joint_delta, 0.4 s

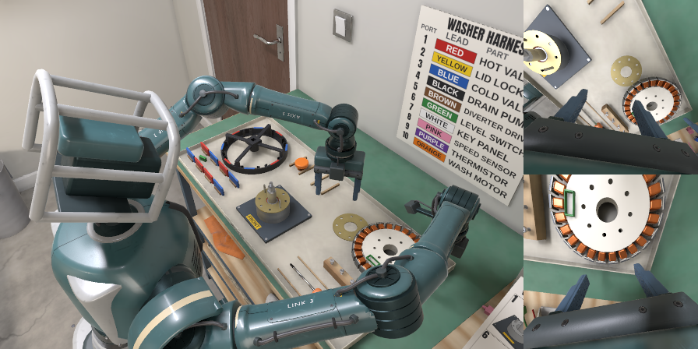R joints 107 32 -122 58 -63 79 88, 596 -287 75, -1 4 -100, 93 37 1, 80. L joints 121 -6 -125 57 -41 80 89, 521 -38 159, -2 -1 -100, 65 -76 -1, 80. Torso joints 337. Base. Camera 19 -561 878, 36 65 -67, 83 -55 -7

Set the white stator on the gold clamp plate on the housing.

R492488495473509497560500 L425426539342453542962500 B500500500
